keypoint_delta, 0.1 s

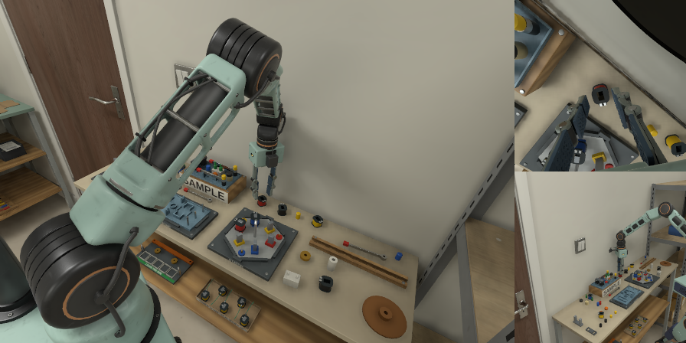R 51 571 719, 0 100 0, 91 1 42, 42. Base. Camera 1467, 3 56 83, 100 -6 0

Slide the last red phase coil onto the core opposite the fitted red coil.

R500501500500500500500500500 B500500500
